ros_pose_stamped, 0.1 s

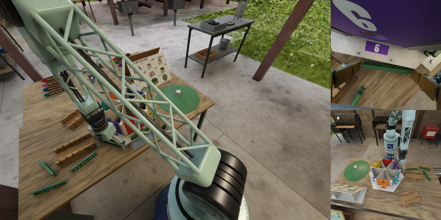R 597 205 10, 0 0 -100, -83 -57 0, 176. Base. Camera 43 162 848, 53 -40 -74, -61 -80 0
pose: {position: {x: 0.5972, y: 0.2054, z: 0.0102}, orientation: {x: -0.885, y: 0.466, z: 0.003, w: 0.001}}
gripper: {position: 0.1760}
base: {forward: 0.0000, left: 0.0000, turn_left: 0.000}

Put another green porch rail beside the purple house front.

pose: {position: {x: 0.5973, y: 0.2054, z: 0.0109}, orientation: {x: -0.885, y: 0.466, z: 0.003, w: 0.002}}
gripper: {position: 0.1480}
base: {forward: 0.0000, left: 0.0002, turn_left: 0.000}
